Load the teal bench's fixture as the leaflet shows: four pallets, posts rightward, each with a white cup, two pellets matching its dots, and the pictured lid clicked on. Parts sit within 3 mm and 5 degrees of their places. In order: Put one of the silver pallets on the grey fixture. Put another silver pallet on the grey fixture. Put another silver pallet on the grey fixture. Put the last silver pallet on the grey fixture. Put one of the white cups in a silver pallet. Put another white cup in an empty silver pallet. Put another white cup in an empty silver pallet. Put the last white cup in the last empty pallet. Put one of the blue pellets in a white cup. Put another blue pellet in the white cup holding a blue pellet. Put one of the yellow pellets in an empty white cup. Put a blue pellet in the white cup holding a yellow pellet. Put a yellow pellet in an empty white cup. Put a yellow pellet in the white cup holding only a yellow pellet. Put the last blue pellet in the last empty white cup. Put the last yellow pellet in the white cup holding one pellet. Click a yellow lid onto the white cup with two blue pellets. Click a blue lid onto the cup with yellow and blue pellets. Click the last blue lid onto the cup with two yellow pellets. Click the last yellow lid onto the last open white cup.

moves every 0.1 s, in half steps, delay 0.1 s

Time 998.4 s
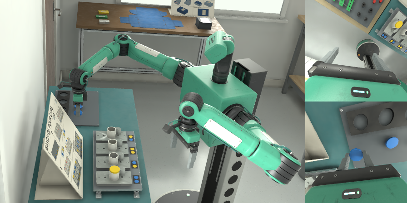C531 R441789688500600500488500599042e486723768 L553724533499600500455500590110e635708512

R577478429
R571480420
R564480417
R558478414e476478435
R551480411e476476425
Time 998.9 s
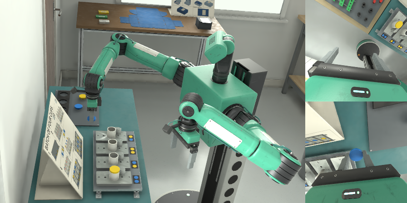C531 R460784666500600500488500599042e481717755 L552724533499600500456500590110e635708512

R548480408e477480419
R546480406e478486415
R546478408498500500500e484484409
R546480408e488484411
R546480408e493484406
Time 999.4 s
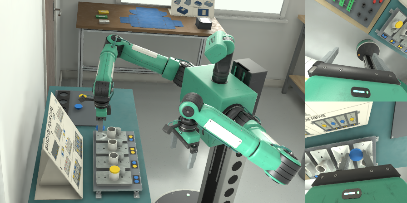C531 R473778639500600500488500599042e476712731 L553724533499600500456500590110e635707512

R546480408
R546480408
R546480408
R545486413
R539506424e512502419
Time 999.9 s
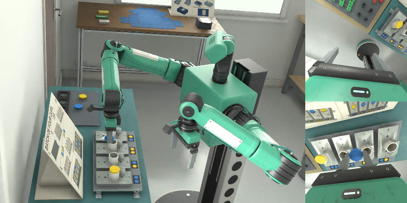C531 R485774613500600500488500599042e477709705 L553724533499600500455500590110e635707512

R531526437e511510429
R520538466
R508542490
R501534504
R501524506
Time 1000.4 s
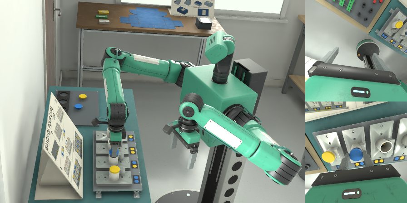C531 R490783604500600500488500599042e478713695 L552724533499600500455500590110e635707512

R501512504
R502502502
hold
hold
R500504502
R502510502
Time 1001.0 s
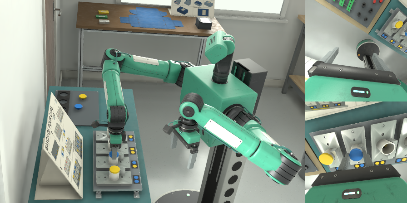C531 R490785604500600500488500599042e478714695 L553724533499600500455500590110e635707512

R502514502
R500520502
R500520502
hold
hold
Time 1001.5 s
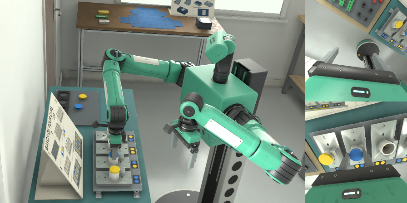C531 R490785604500600500488500599042e478715694 L553724533499600500456500590110e635707512

R502510502
R502502502500500500512
R502500502
hold
R501496504
R501492504
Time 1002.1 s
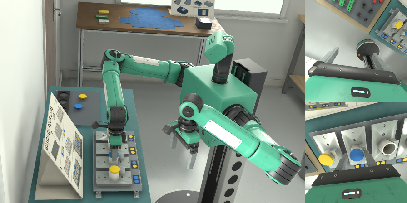C531 R490786604500600501488499599054e478714694 L553724533499600500455500590110e635707512

R501474504
R499456506
R487448529
R474452558498500500506
R464474582e490488579
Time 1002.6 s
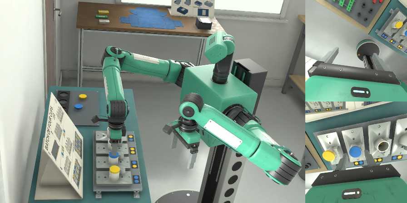C531 R488776608499600500488500599054e477710702 L553725533499600500455500590110e635707512

R460498593e489500587
R458510595e491510587
R456514595e495514586
R458514593502500500500e499516586
R458514595e504518587
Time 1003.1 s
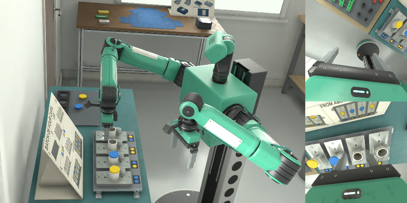C531 R476777633499600499488501599060e476711728 L553724533499600500456500590110e635707512

R458514595e509514584
R456514595
R456512595
R458514595
R458514593
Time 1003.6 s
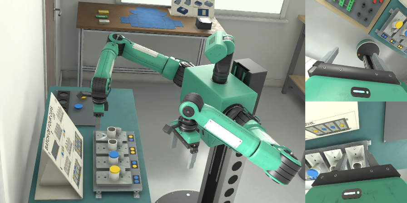C531 R464781659500600500488500599060e480717753 L553724533499600500456500590110e635708512

R458514593e527514572
R458514593e528514566
R458512593e530516564
R458512595
R458514593
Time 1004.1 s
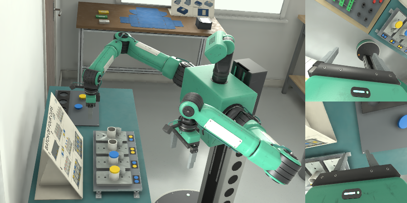C531 R452785685500600500488500599060e489721772 L553724533499600500456500590110e635708512

R458514593
R458514593
R458514593e527510536
R460516591
R462522584
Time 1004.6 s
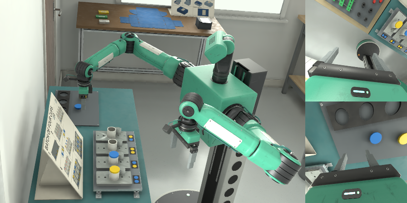C531 R439790711500600500488500599060e497726785 L552724533499600500455500590110e635708512

R469532573
R480538548
R492536524
R499522506
hold
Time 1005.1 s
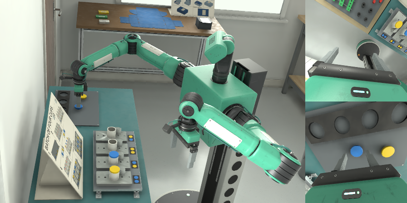C531 R433799725500600500488500599060e500730788 L552724533499600500455500590110e635708512

hold
hold
R500506502
R500514502500498500500
R502516500
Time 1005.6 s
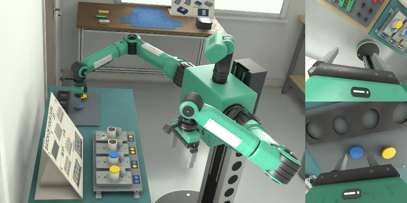C531 R433801725500600500488500599060e500730788 L552724533499600500456500590110e635708512

R502514500
hold
R502500500
R502498500500500500460
R502498500500500500460
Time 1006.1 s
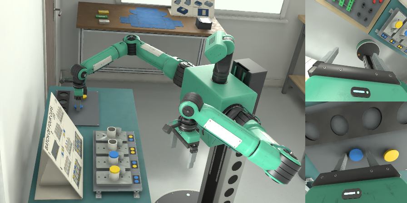C531 R433803725500600500487500599060e499731788 L552724533499600500456500590110e635708512

R502498500500500500460
R502498500500500500490
R502498502500500500490
R502498502500500502490
hold
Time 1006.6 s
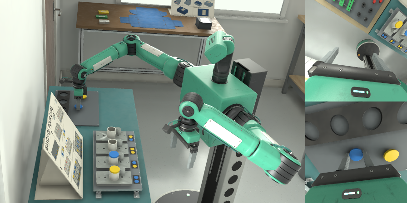C531 R433803725500600500487500599042e499731788 L552724533499600500455500590110e635708512

hold
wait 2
R505476493
R511452482
R528448454e492480489
R543456425e479478475
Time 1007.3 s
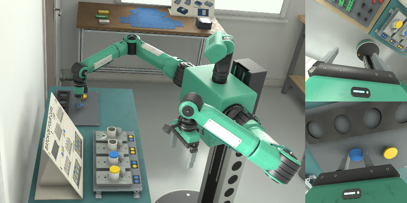C531 R435797722499600500487500599042e499728787 L552724534499600500455500590110e635708512

R551464409500500498500e471480465
R554474407e471482463
R556476406e467482455
R556476406
R554474407
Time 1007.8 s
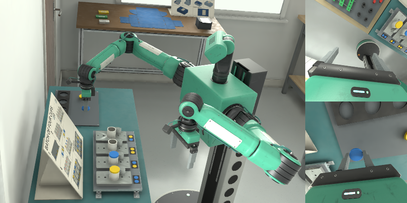C531 R449789696500600500487500599042e491723776 L552724533499600500456500590110e635707512

R554476407
R554476405e466474435
R554476407
R554476407
R554476407
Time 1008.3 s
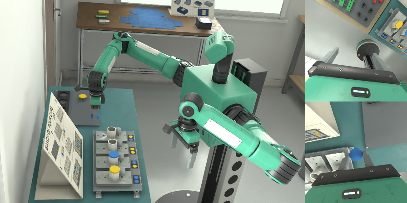C531 R463782670500600500487500599042e482717758 L552724533499600500456500590110e635708512

R554476407e474476413
R554476407e479470408
R555478409
R553480409
R549492414
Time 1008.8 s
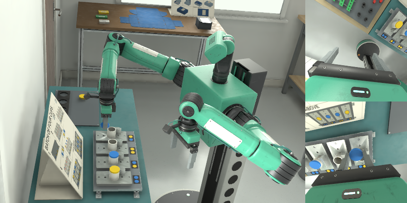C531 R478776643500600500487500599042e476710733 L553724533499600500455500590110e635708512

R545506425
R530526452e496506442
R515540481
R504536499
R501526504
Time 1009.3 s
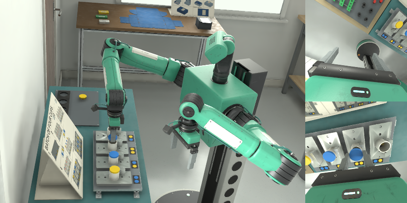C531 R487782629500600500487500599042e475713720 L553724533499600500455500590110e635707512

R501512504
hold
hold
hold
hold
